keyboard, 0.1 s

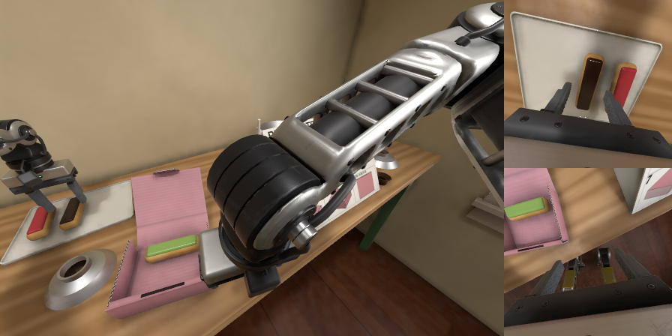R -7 283 137, -7 97 22, 95 0 30, 95. L -533 357 352, 0 100 0, -87 0 -50, 61. Base. Camera 414, 0 56 83, 100 0 0

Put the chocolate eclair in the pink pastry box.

L> f11 x1
